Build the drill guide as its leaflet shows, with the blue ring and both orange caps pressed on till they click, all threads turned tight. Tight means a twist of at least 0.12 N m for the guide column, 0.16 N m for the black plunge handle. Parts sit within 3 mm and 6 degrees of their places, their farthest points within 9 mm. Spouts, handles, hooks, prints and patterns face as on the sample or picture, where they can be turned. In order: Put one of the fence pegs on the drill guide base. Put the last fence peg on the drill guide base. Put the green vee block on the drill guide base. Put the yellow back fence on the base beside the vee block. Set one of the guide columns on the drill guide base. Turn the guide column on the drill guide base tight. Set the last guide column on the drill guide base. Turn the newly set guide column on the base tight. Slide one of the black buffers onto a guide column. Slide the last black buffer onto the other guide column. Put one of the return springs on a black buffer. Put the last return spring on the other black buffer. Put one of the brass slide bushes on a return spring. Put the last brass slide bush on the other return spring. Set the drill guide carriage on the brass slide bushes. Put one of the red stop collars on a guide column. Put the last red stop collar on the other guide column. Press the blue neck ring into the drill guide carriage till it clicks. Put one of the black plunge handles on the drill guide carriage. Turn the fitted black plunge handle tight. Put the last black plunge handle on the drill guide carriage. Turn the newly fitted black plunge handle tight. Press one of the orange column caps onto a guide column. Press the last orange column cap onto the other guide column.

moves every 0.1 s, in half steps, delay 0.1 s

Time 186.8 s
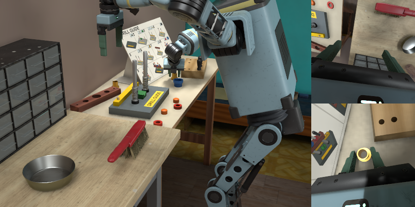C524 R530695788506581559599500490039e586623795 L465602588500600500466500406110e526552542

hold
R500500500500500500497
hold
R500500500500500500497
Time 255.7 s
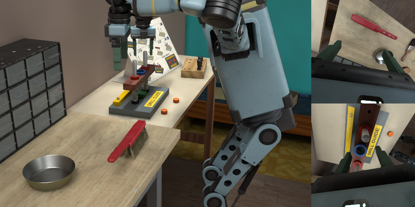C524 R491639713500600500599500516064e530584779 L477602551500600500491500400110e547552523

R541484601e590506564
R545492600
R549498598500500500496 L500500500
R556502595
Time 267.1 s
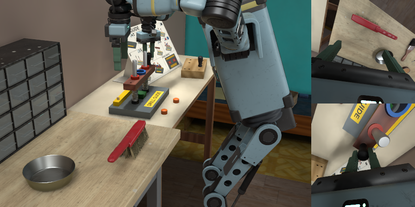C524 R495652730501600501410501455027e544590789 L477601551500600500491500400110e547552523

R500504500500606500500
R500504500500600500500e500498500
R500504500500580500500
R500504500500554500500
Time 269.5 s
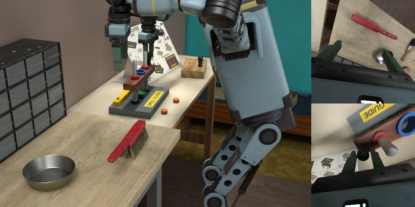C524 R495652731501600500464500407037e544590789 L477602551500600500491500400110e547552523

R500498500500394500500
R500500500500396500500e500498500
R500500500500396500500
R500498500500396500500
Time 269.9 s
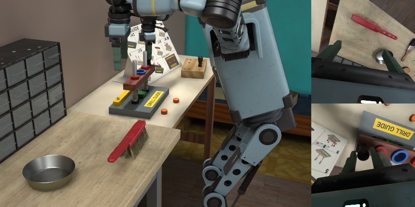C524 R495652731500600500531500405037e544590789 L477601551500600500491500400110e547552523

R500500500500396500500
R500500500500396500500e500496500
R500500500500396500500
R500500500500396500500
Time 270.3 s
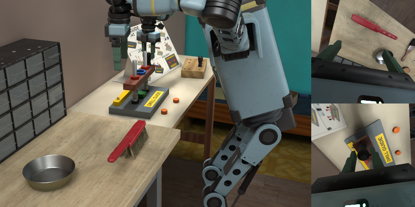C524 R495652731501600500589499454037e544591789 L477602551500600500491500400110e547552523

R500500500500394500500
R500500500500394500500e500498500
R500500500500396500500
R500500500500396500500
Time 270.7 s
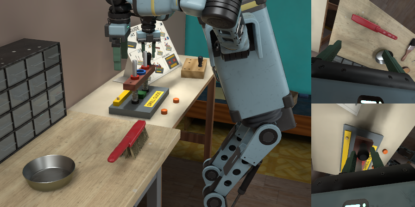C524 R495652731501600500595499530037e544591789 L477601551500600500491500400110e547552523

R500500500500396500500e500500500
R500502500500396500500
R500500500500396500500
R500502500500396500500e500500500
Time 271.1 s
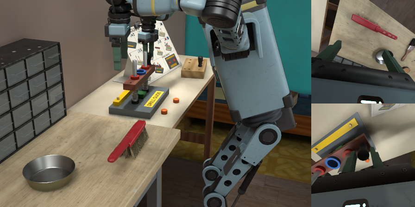C524 R495652731501600500547499588037e544591789 L477601551500600500491500400110e547552523

R500500500498396500500
R500498500498396500500
R500500502500396500500e502498502
R500500500500400502500
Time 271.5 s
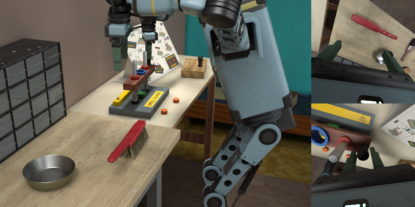C524 R495652731501600500472500596037e544592789 L477602551500600500491500400110e547552523

R500500498500420500500
R500500500500446500500
R500500500500474500500
R500500500500492500500
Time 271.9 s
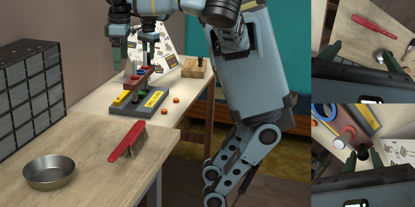C524 R495652731501600500428500569037e544592789 L477602551500600500491500400110e547552523

hold
R500500500500500500463
hold
hold
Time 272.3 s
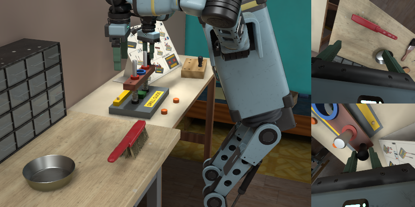C524 R495652731501600500427500569027e544592789 L477602551500600500491500400110e547552523

hold
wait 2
R500500500500532500500
R500500500500564500500e500496500
R500502500500586500500
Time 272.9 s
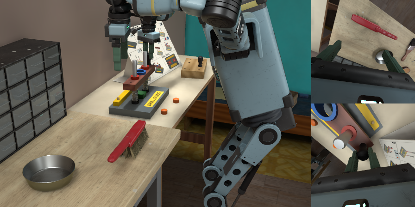C524 R495652731501600500439500579026e544591789 L477602551500600500491500400110e547552523

R500502500500600500500
R500502500500606500500e500498500
R500502500500606500500
R500502500500606500500
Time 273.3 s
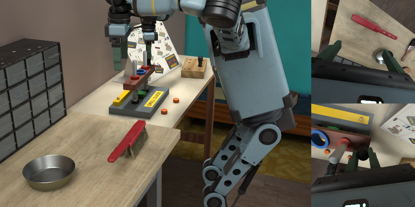C524 R495652731501600500498500600026e544591789 L477602551500600500491500400110e547552523

R500504500500606500500e500498500
R500504500500608500500
R500504500500608500500
R500504500500606500500
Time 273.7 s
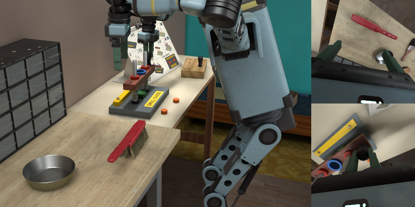C524 R495652731501600500570499572026e544591789 L477601551500600500491500400110e547552523

R500506500500606500500e500496500
R500506500500606500500
R500506500500608500500
R500506500500606500500
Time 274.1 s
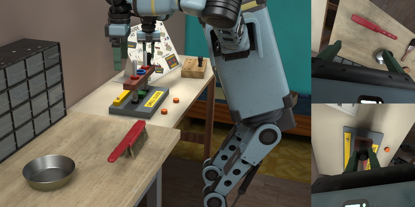C524 R495652731501600500600499491026e544591789 L477602551500600500491500400110e547552523

R500506500500606500500e500498500
R500506500500606500500
R500506500500606500500
R500506500500608500500e500500500
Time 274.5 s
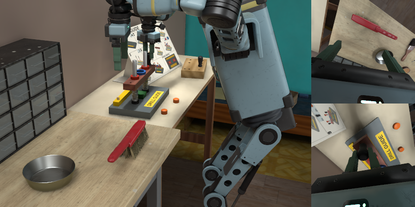C524 R495652731501600500571500430026e544591789 L477601551500600500491500400110e547552523

R500506500500608500500
R500506500500606500500
R500506500500606498500e500500502
R500506500500606498500
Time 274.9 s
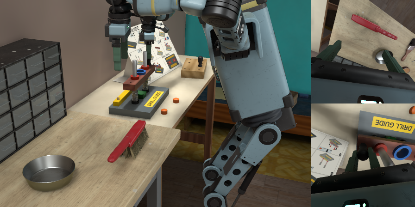C524 R495652730500600500499500400026e544591789 L477602551500600500491500400110e547552523

R500506500500606500500
R500506500500606500500e502498502
R500506500500608500500
R500506500500608498500
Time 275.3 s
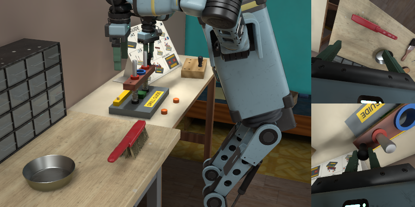C524 R495652731500600500429500430026e544590789 L477601551500600500491500400110e547552523

R500506500500608498500
R500506500500608500500e502496502
R500506500500602500500
R500506500500580500500
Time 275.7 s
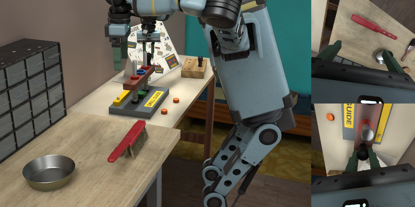C524 R495652731500600500400500502026e544590789 L477601551500600500491500400110e547552523

R500506500500554500510
R500506500500528500500
hold
R500500500
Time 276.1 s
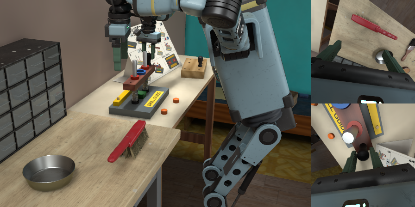C524 R495653731501600500410500544036e544590789 L477602551500600500491500400110e547552523

hold
hold
hold
R500500500500468500500
R500500500500436498500
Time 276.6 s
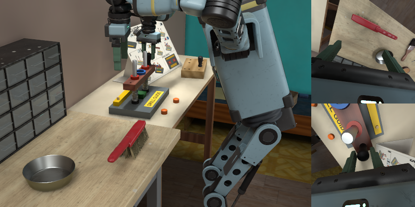C524 R495653731500600500409500542036e544590789 L477601551500600500491500400110e547552523

R500500500500412498500e498496498
R500498500500400500500
R500498500498394500500
R500500500498394500500e502500502
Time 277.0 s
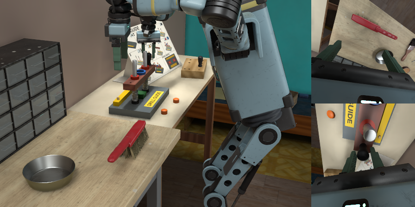C524 R495652730501600500403501476036e544590789 L477601551500600500491500400110e547551523

R498500502500394500500
R500500500500394500500
R500500500500394500500
R500500500500392500500e500496500
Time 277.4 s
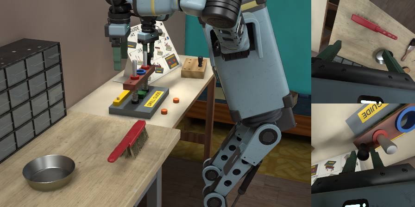C524 R495652731501600500448500415036e544591789 L477601551500600500491500400110e547552523

R500500500500392500500
R500498500500394500500
R500500500500394500500
R500500500498392500500e502498502
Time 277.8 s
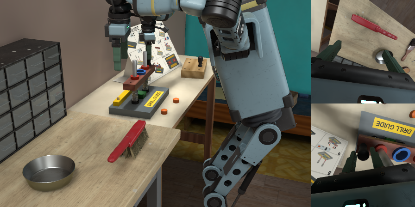C524 R495652731501600500525500403036e544591789 L477602551500600500491500400110e547552523

R500500500498392500500
R500498500500394500500
R500498500500394500500e500498500
R500500500500394500500
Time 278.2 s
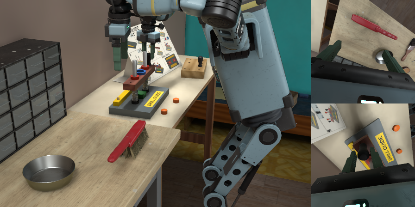C524 R495652731501600500586499450036e544591789 L477601551500600500491500400110e547552523

R500500500500394502500
R500502500500394500500
R500500500500392500500e498498498
R500500500498392500500
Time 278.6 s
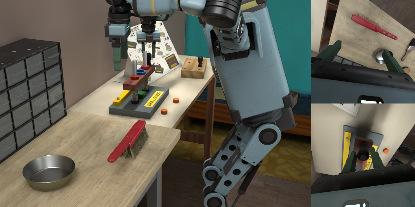C524 R495652731501600500593499535036e544591789 L477602551500600500491500400110e547552523

R500500500498392500500
R500500500500394500500e498498498
R500500500500394502500
R500500500500392502500
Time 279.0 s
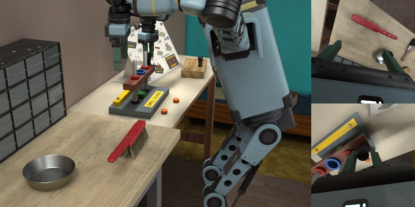C524 R495652731501600500540500592036e544591789 L477601551500600500491500400110e547552523

R500502500500394500500e500500500
R500500500500394500500
R500498500498394500500
R500500500500398500500
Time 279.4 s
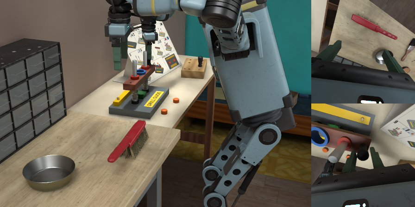C524 R495652731501600500472500596036e544591789 L477601551500600500491500400110e547552523

R500500500500420500500e500496500
R500502500500446500500
R500500500500472500500
hold
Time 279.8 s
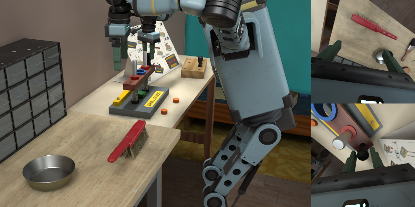C524 R495652731501600500428500569036e544591789 L477601551500600500491500400110e547552523

hold
R500500500500500500463
hold
hold
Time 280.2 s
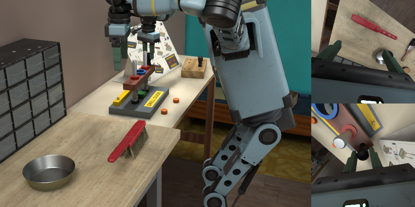C524 R495652731501600500427500568028e544591789 L477602551500600500491500400110e547552523

hold
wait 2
R500500500500532500500
R500500500500564500500
R500500500500588500500
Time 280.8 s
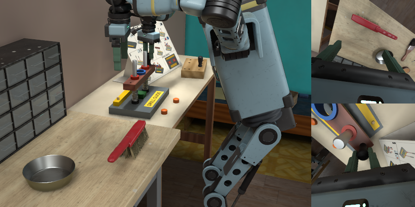C524 R495652731501600500438500579027e544592789 L477602551500600500491500400110e547552523

R500502500500600500500e500496500
R500502500500606500500
R500502500500606500500
R500502500500606500500e500498500
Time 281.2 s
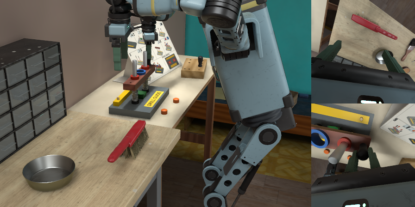C524 R495652731501600500497500600026e544591789 L477602551500600500491500400110e547552523

R500504500500606500500
R500504500500608500500
R500504500500608500500e498500498
R500504502500608500500
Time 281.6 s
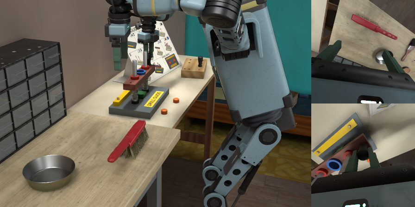C524 R495652730501600500576499565026e544591789 L477601551500600500491500400110e547552523

R500504502500606500500
R500504502500606500500e500496498
R500506500500608498500
R500506500500608498500
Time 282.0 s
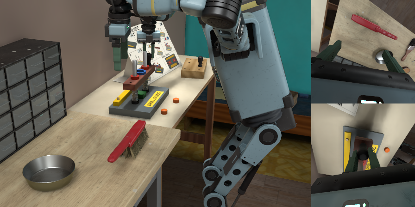C524 R495652731501600500600499492026e544591789 L477601551500600500491500400110e547551523

R500506500500608500500
R500506502500606500500e500500500
R500506502500606498500
R500506500500608498500
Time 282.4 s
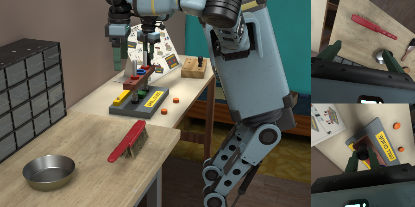C524 R495652731500600500571499430026e544591789 L477602551500600500491500400110e547552523

R500506500500608500500e497496496
R500506500500606500500
R500506500500606498500
R500506500500608498500
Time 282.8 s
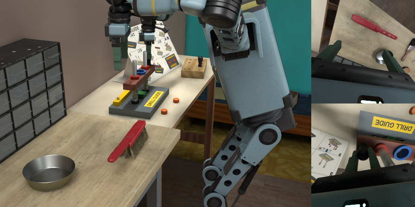C524 R495652731500600500500500400026e544590789 L477601551500600500491500400110e547552523

R500506500500608500500
R500506500500608500500e500498500
R500506500500606498500
R500506500500606498500
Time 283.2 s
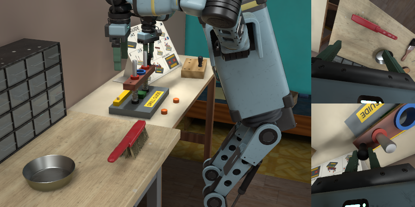C524 R495652731501600500422500437026e544591789 L477601551500600500491500400110e547552523

R500506500500608500500e500498500
R500506500500608500500
R500504500500602500500
R500504500500580500500
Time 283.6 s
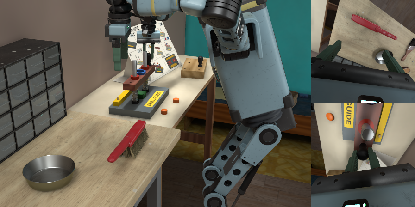C524 R495652731501600500400501502026e544590789 L477602551500600500491500400110e547552523

R500504500500554500510
R500504500500528500500
R500504500
hold
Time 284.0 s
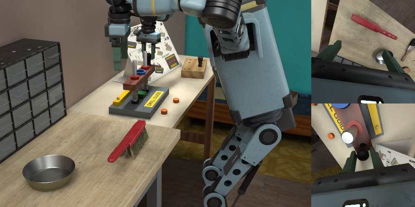C524 R495653731501600500410501544036e544591789 L477601551500600500491500400110e547552523

hold
hold
R500500500500468498500e498494498
R500500500500436498500
R500500500500414500500
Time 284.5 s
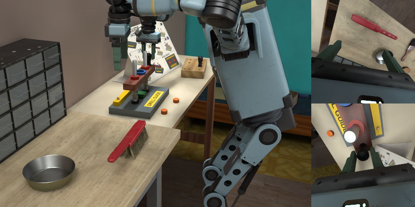C524 R495653731501600500404501529036e544591789 L477601551500600500491500400110e547552523

R500500500498400500500
R500500500498394500500e502498502
R500500500500394500500
R500498500500394502500
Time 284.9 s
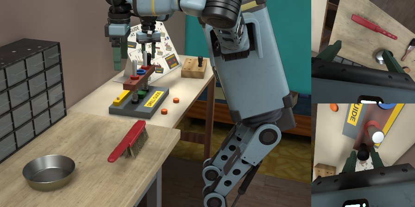C524 R495653731501600500409501458036e544591789 L477602551500600500491500400110e547552523

R500498500500394500500e500498500
R500500500500394500500
R500500500498394500500
R500500500500394500500e500500500
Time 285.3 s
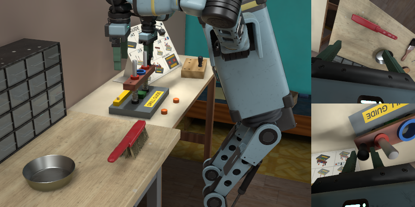C524 R495653731501600500466500406036e544591789 L477601551500600500491500400110e547552523

R500498500500392500500
R500500500500392500500
R500502500500394500500e498500498
R500500500500394500500
